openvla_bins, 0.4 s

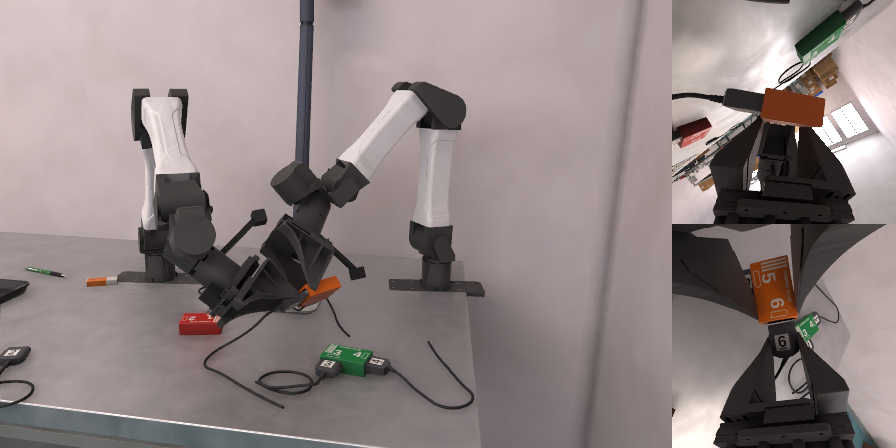R -78 118 901, 78 61 13, 53 -54 -65, 34. L -48 111 933, -24 65 -72, 53 -53 -66, 44. Camera 411, 1 -97 -24

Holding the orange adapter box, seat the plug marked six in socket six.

129 128 129 129 128 128 81 127 128 128 127 128 129 117
